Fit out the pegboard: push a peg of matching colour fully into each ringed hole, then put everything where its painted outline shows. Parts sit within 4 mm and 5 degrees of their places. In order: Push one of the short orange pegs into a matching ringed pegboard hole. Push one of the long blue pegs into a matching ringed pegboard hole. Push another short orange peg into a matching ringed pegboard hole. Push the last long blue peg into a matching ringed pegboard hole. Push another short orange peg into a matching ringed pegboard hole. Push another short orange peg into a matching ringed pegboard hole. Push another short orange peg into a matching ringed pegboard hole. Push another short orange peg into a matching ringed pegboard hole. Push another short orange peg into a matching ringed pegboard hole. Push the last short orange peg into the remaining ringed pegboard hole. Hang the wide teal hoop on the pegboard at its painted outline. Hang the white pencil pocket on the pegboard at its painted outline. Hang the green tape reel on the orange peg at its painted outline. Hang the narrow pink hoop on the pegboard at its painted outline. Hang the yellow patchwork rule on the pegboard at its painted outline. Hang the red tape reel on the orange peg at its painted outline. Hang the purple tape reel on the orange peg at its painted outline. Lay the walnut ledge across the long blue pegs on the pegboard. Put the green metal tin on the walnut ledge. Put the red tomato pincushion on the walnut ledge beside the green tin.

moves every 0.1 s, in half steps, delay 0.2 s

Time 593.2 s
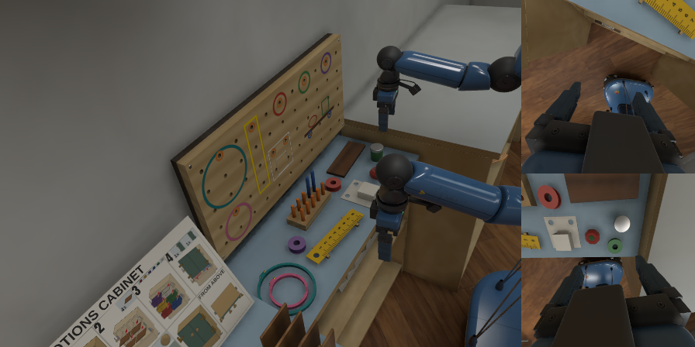C539 R576697544500600500542500591094e649648512 L549697414500600500543500590094e624662398

hold
R504494502502500503500 L500492500502500503500
R509488506503500508500 L498482501505500509500
R515478512504498518500 L498470504511502521500
R518466517510496531500 L494456506518502533500
R525456522515496543500 L493442507525502544500
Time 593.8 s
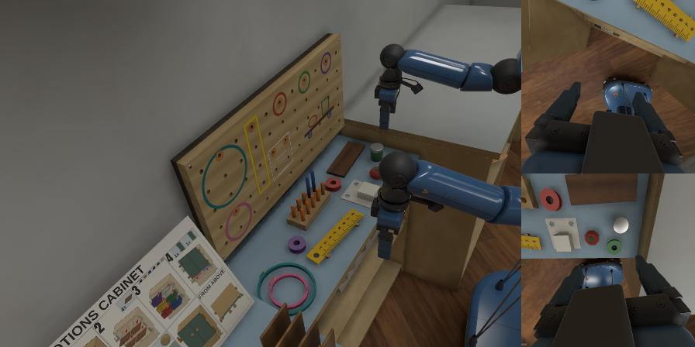C539 R578695545493600502542501591094e653651511 L548694414492600504543500590094e627663397

R533446527518494548500 L494428509528504553500
R539436525520496551500 L495420510530504557500
R544430522518496552500 L493416511529504555500
R550428521520496551500 L492412510529504555500
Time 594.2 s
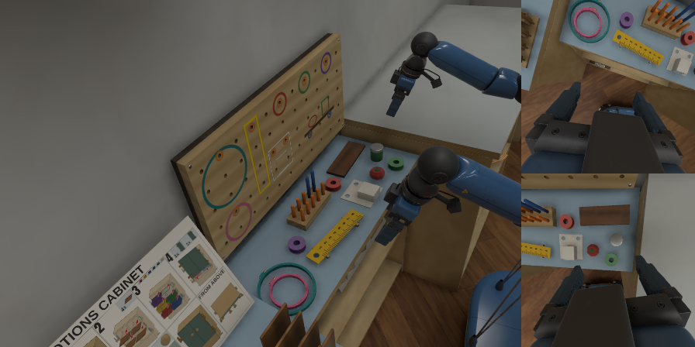C539 R585683551458590514538503593094e672661505 L547679416456586525546498589094e642666393

R552426520520498551500 L494412509530506557500
R555424513521498548500 L496418509528506553500
R559422508521498548500 L499426506525504548500
R557426505520500544500 L499442503519502538500
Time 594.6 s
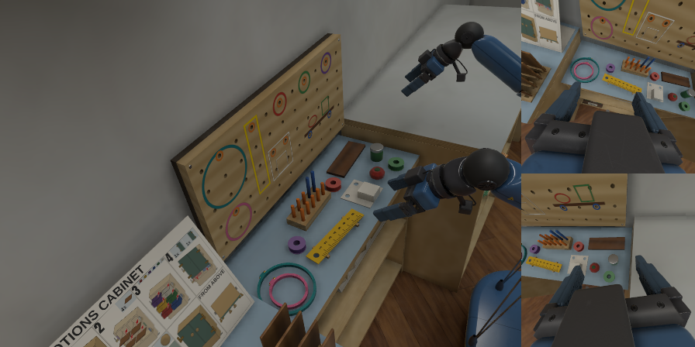C539 R595669554431568523534504594094e688666498 L546662418430559541550499587094e654667391

R553434502519500538500 L500462500512502523500
R542450500513500529500 L498480501506502510500
R529468501509500518500 L497494499
R514484500 L497500499
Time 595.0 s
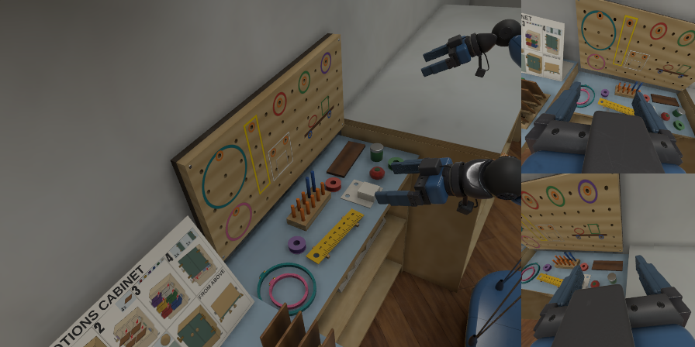C539 R608652555413538530533500594094e705667483 L546650418420535549552500585094e664666391

R504494500
hold
hold
hold
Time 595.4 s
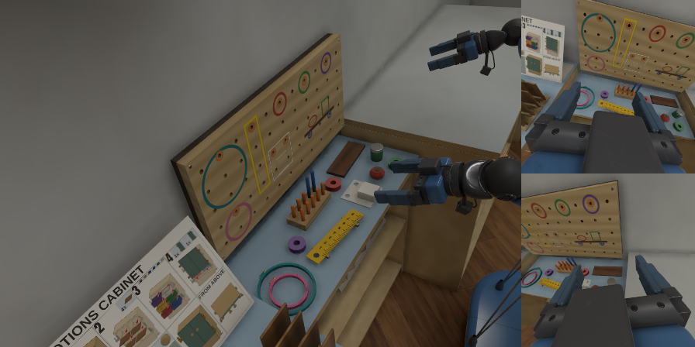C539 R610650555411535531533500594094e706666481 L546650418420535549552500585094e664666391

B502502499
B506506497
B513512494
R494500499500500500500 B520517491
B525522489
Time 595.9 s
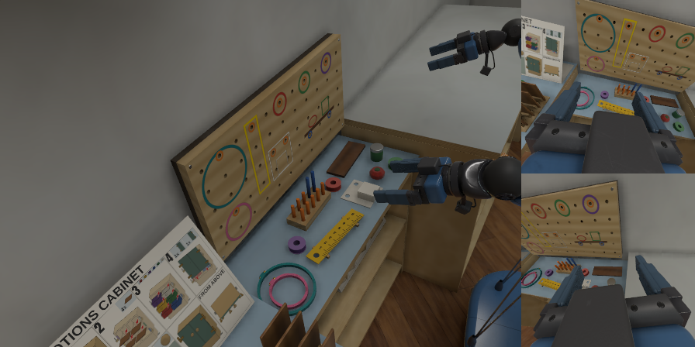C539 R610650555412535531533500594094e705666480 L545649419420534549552500585094e662666391

R490502499 B530527487
B534530485
B536532484
B537533483
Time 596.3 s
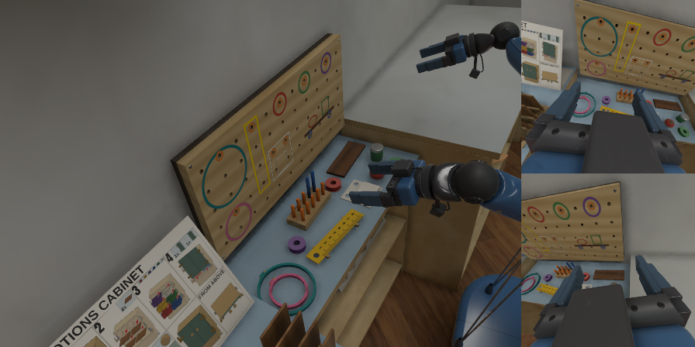C539 R600650554413534534536500593094e693666476 L530650420422535552555500583094e647666388

B538534483
B538534483
B536532483
B534529484
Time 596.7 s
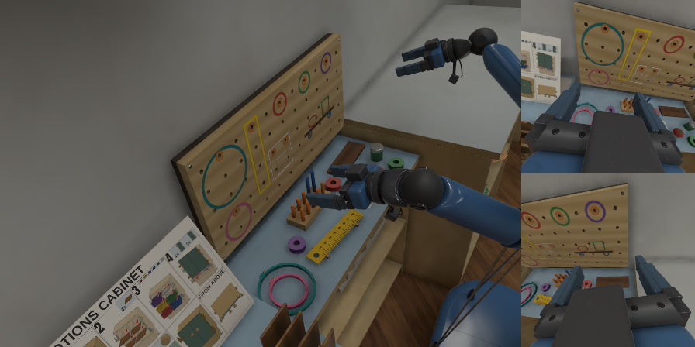C539 R585650552415534539541500591094e673666470 L508650422425535556559500580094e623666385

B530527486
B525523489
B520518491
B515513493
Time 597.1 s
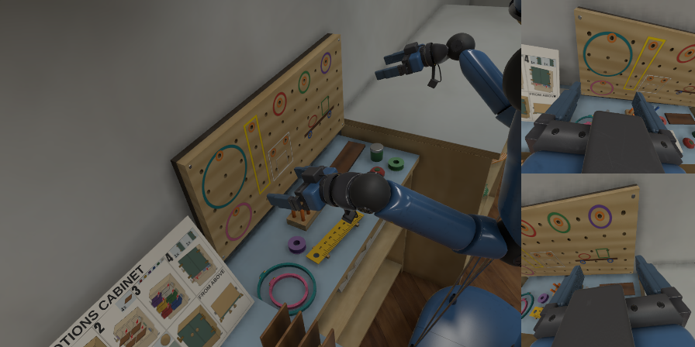C539 R569650552417535543546500589094e652666465 L486650426428535560564500577094e597666382

B508507496
hold
hold
hold
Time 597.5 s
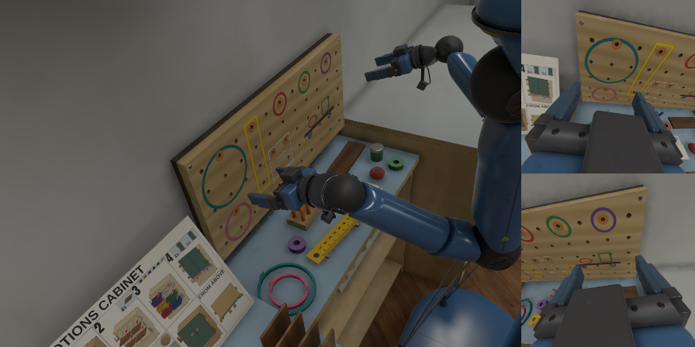C539 R564650552418535545548500588094e647666464 L478650428429535561565500576094e591666382

R503504500 L503504500
R497518500e500518500 L497518500e500518500
R494532500e498536501 L494534500e497536500
R497542500e500542500 L497544500e500542500
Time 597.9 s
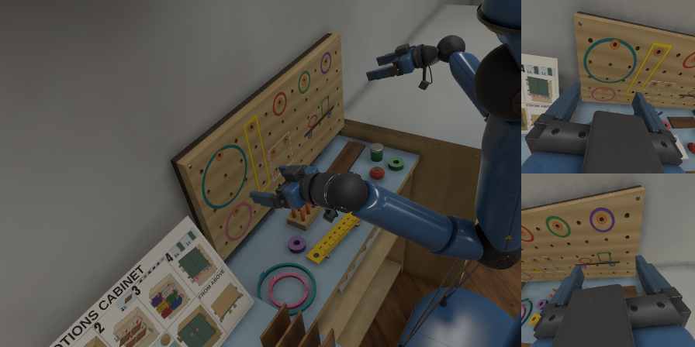C539 R566651552417534545548500588094e648668464 L480650428429534561565500576094e592668382

R500550500e503540495 L500550500e504540499
R503548500e503540495 L503546500e504540499
R503540500e502540499 L503540500e500540500
R502536499e500540500 L502538499e500540500
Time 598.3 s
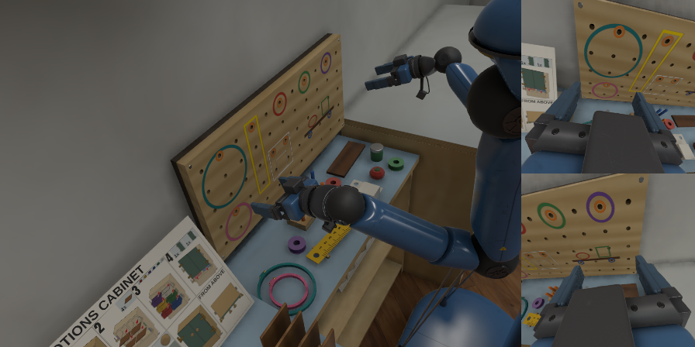C539 R564661552418535545548500588094e648677463 L479661428429535561565500576094e592677382

R499540498e500540500 L499542498e500540500
R500540500e500540500 L499540498e500540500
R500540500e500540500 L500538500e500540500
R500538500e498540501 L501536502e497540500
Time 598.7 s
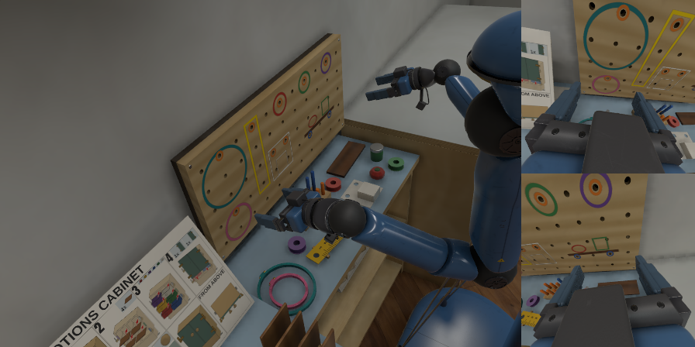C539 R565669552417534545548500588094e648684463 L479669428429535561565500576094e592684382

R500538500e498540501 L501538502e498540501
R500534500e498540501 L500536500e497540500
R500528500e497540505 L499528498e493540501
R500514500e497526505 L499514498e493526501
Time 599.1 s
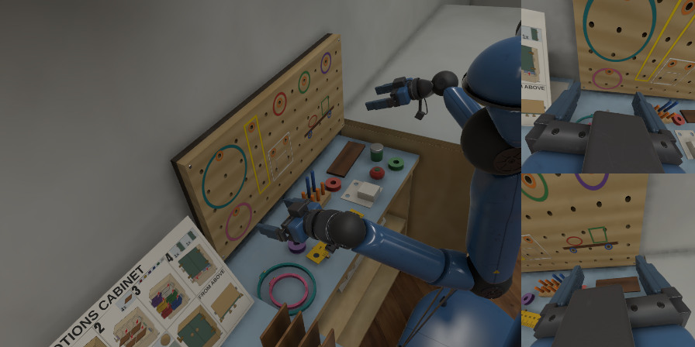C539 R565679552417535545548500588094e648695463 L479679428429535561565500576094e592695382

hold
hold
hold
hold
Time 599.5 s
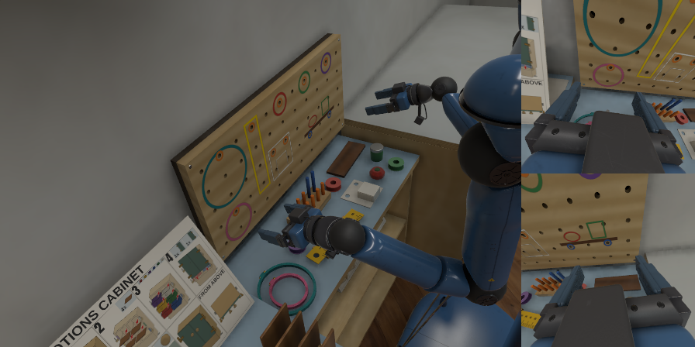C539 R565681552418535545548500588094e648698464 L479682428429535561565500576094e591698382

R499502498500500500460
R489508494497500497460 L500500500
R476518484494500490460
R459534474486502478460
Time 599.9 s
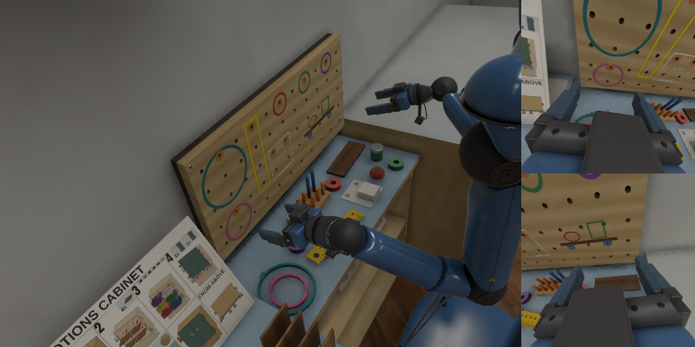C539 R564682552418535545548500588093e648698464 L479682428429535561565500576094e591698382

R447548466478502469460
R438562459474502461468
R430570452472502455500
R426572448472504455500
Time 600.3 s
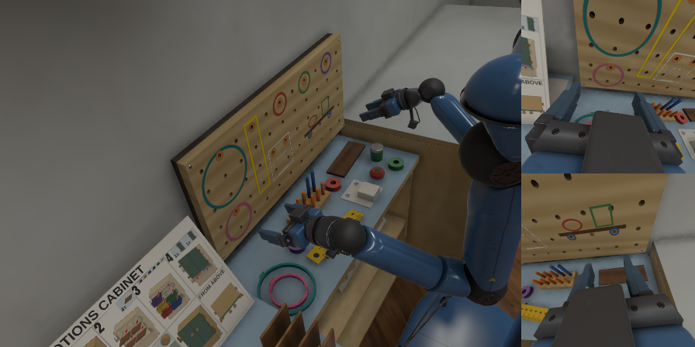C539 R556689547425551541549502587048e645699470 L479682428429535561565500576094e591698382

R427570444472504455500
R426566439472502455500
R427562437473502457500
R428558435473502457500
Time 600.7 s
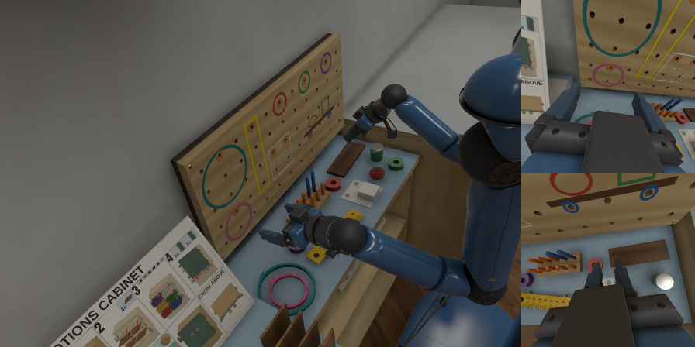C539 R540705535448581529552503585025e629697481 L479682428429535561565500576094e591698382

R430552434475502456500
R438542435476502460500
R449534441478502466500
R467528459485500476500
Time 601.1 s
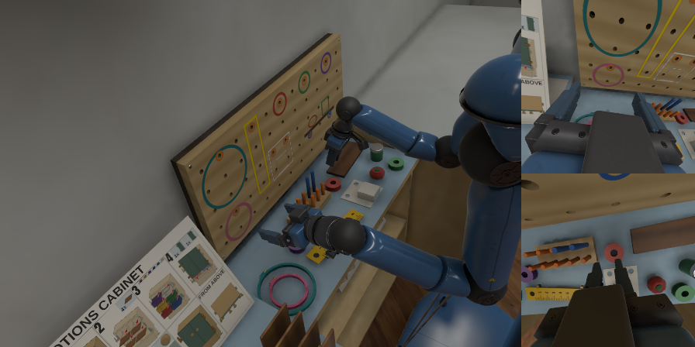C539 R522719519484598510555501584025e600687488 L479682428429535561565500576094e591698382

R483522478493500485500
R496512490
R500502497
R500500500498500501500
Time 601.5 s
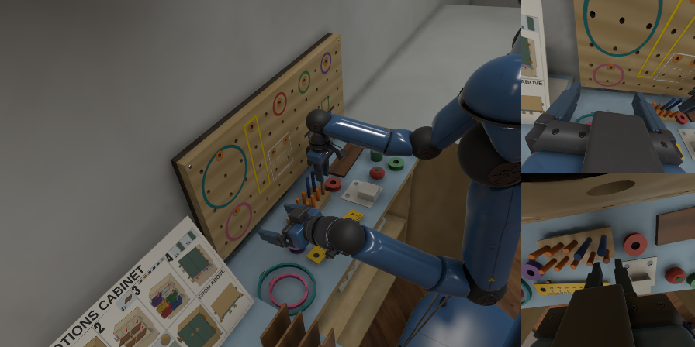C539 R515725512500600501556499583025e591681488 L479682428429535561565500576094e591698382

hold
R500502500
R500512500
R500524500
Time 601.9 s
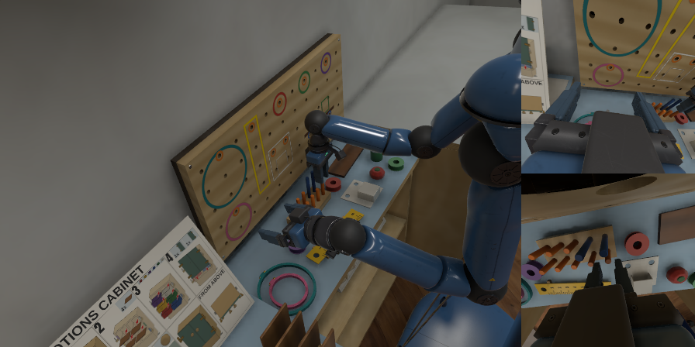C539 R515725511500600500556500583025e591681488 L479682428429535561565500576094e591698382

R500536500
R500542500
R500534500
R502524499
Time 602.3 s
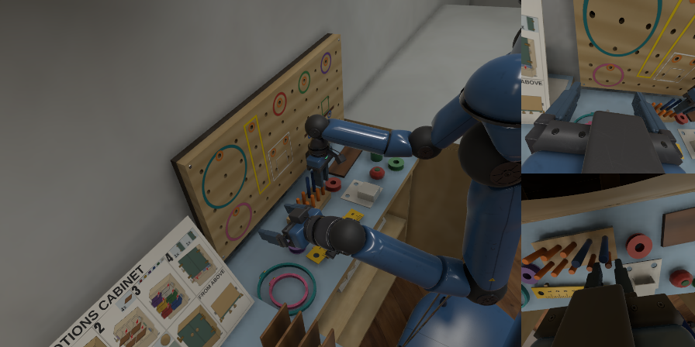C539 R515731511500600500556500583025e591681488 L479682428429535561565500576094e591698382

R502512499
hold
hold
R500498500500500500475
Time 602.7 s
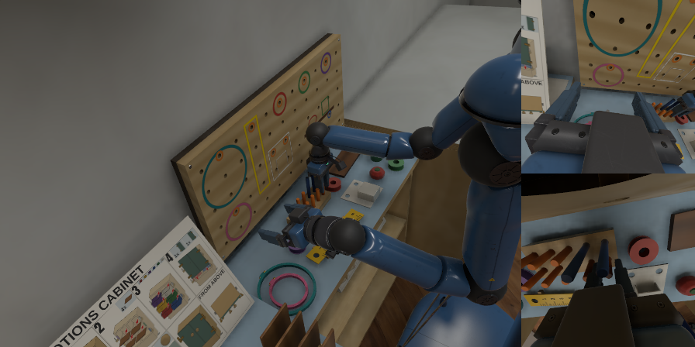C539 R515736511500600500556500583025e592681488 L479682428429535561565500576094e591698382

hold
hold
R500500500
hold
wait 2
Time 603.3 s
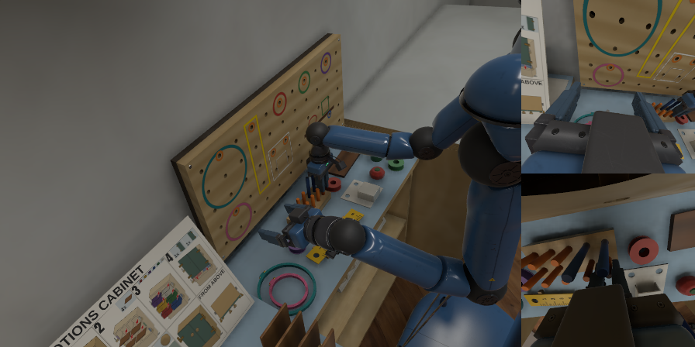C539 R515736511500600500556500583012e592681488 L479682428429535561565500576094e591698382

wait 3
R500484500
R500466500
R503448503501500502500
R508436512503500503500
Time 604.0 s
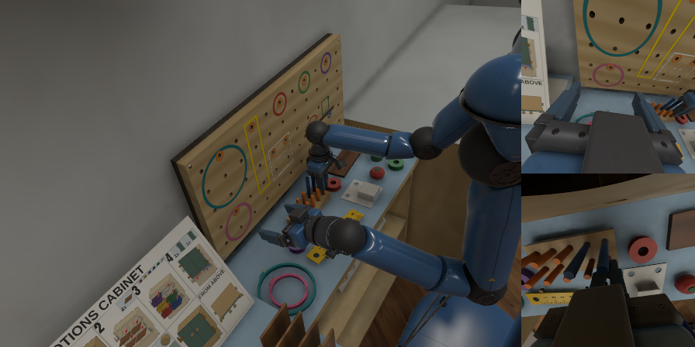C539 R515732511500600500556500583011e592681488 L479682428429535561565500576094e591698382

R518428530510500512500
R528424547517500522500
R534422561522500531500
R532418565528498539500
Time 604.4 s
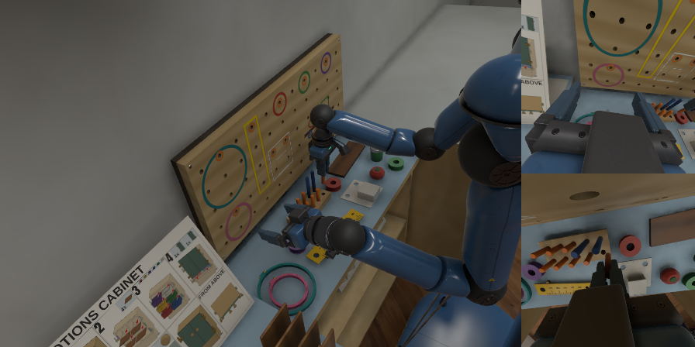C539 R518719516493600505556500583011e594683488 L479682428429535561565500576094e591698382

R528418563533498541500
R524416558532500543500
R522414555532500546500
R522412553534500545500
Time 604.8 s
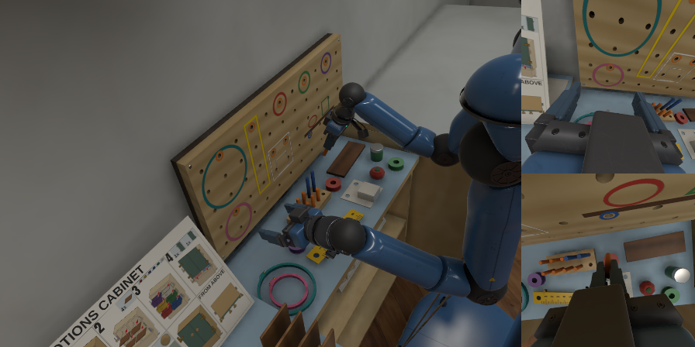C539 R525701529464590525555498583011e606690488 L479682428429535561565500576094e591698382

R526410551534500545500
R528410550531500545500
R529408549531500545500
R533406548532500546500
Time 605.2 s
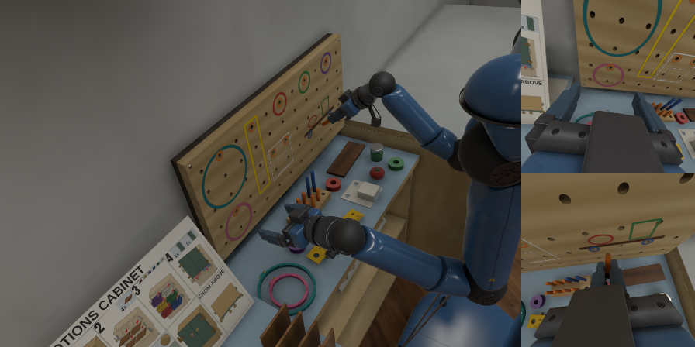C539 R531678542434560546556497583011e622695485 L479682428429535561565500576094e591698382

R538406549532502546500
R539408551530502543500
R536416548526500539500
R531430545523502533500
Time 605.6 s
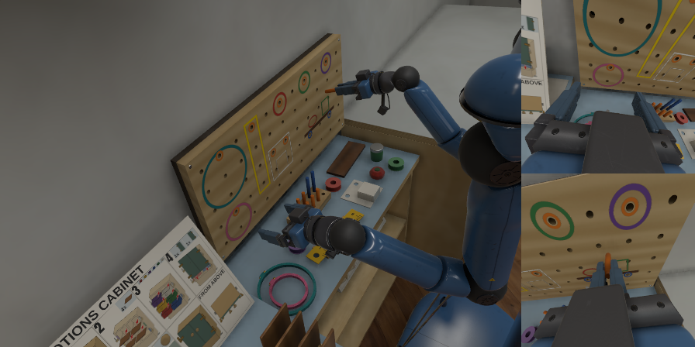C539 R539658553420523556557497582011e631698482 L479682428429535561565500576094e591698382

R517452535517502522500
R505474524509500513500
R501488513
hold
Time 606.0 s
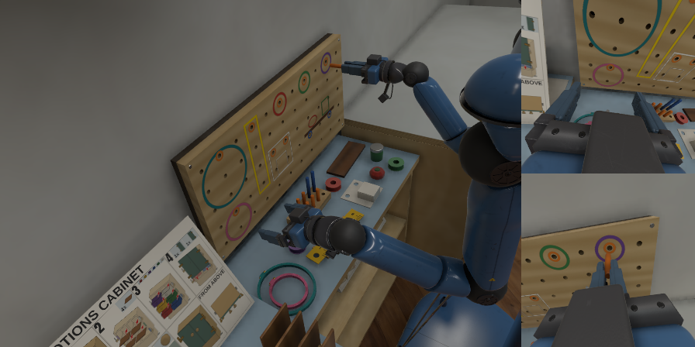C539 R543647560418502558558497582011e633698482 L479682428429535561565500576094e591698382

hold
R500500500
R498500501
R490500506
R484500512
R482500513
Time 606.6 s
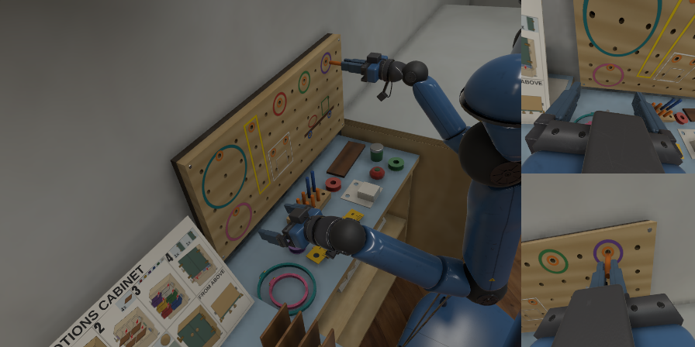C539 R543646561418501558558497582011e633698483 L479682428429535561565500576094e591698382

R484500512
R485500510
R487500509
R490500506
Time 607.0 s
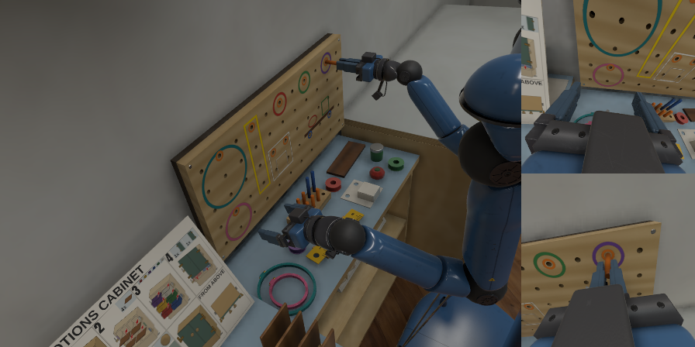C539 R539646564418501558558497582011e630697486 L479682428429535561565500576094e591698382

hold
hold
R485500510
R478500517
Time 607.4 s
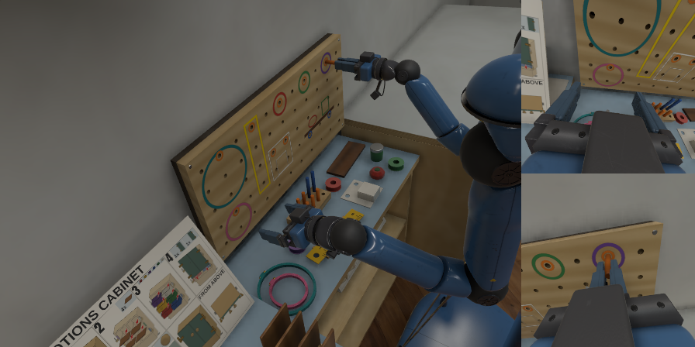C539 R538646564418501558558498582011e629697487 L480682427429534561565500576094e591698382

R475500519
R473500518
R475500517501502502500
R479500516
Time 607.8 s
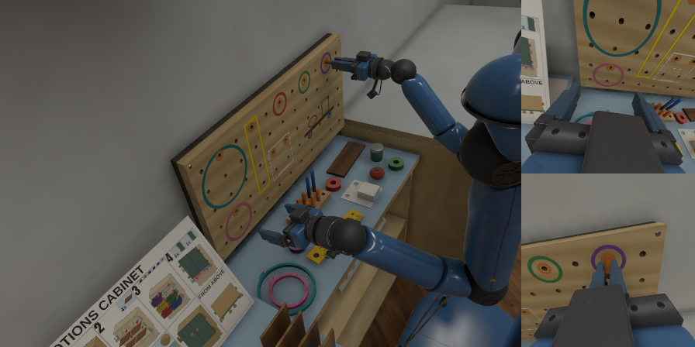C539 R535646567418501558558498582011e627696489 L480682427429534561565500576094e591698382

hold
hold
R482500513
hold
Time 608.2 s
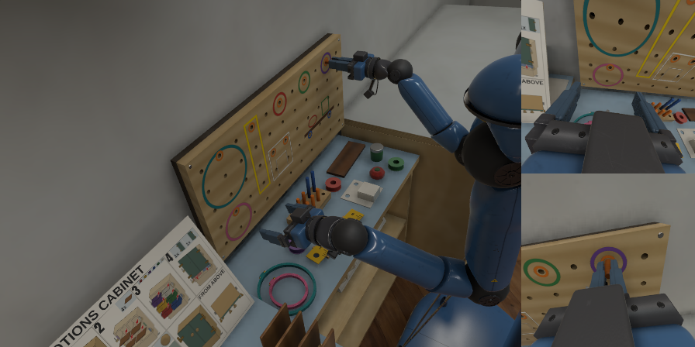C539 R534646568419501558558498581011e625695490 L480681427429534561565500576094e591698382

R484500512500500500514
R491500508
R497502503
hold
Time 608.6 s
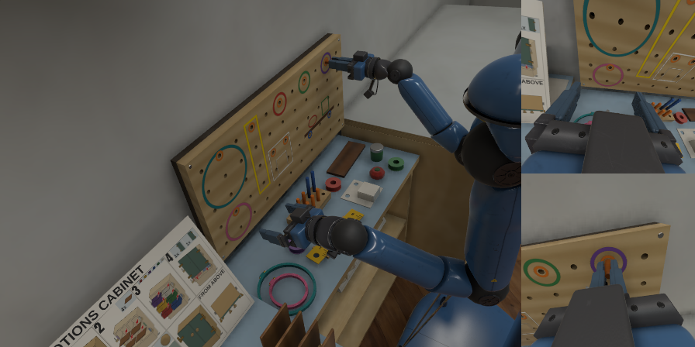C539 R534646568419501558558498581011e625695490 L480681427429534561565500576094e591698382

R498500501
R513498491
R528498481
R536500471
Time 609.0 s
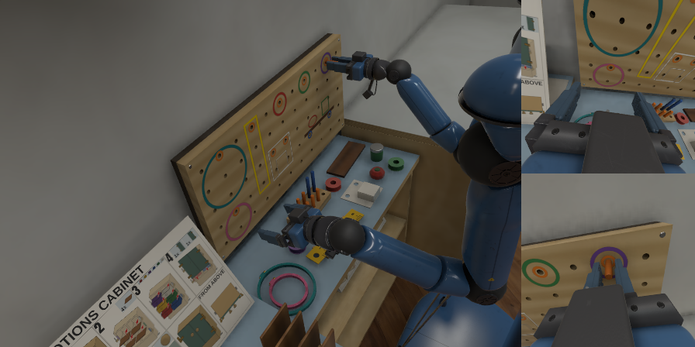C539 R533646568419501558558498581025e625695490 L479682428429535561565500576094e591698382

R536506466499500498500
R520524462492500491500
R500542457486502481500
R481562453478502471500
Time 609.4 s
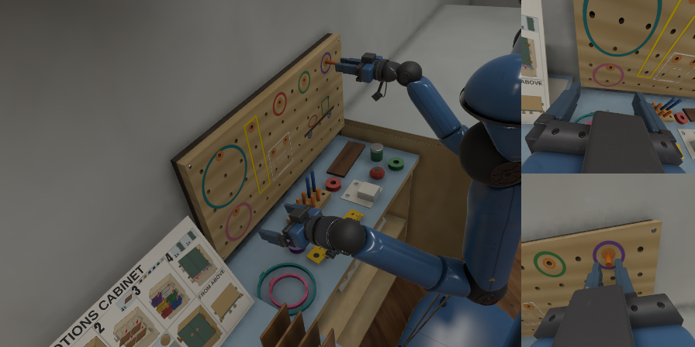C539 R541647562419501558558498581025e631697484 L479682428429535561565500576094e591698382

R465578451473502465500
R457584450471502464500
R457586450469502461500
R455584451470502460500
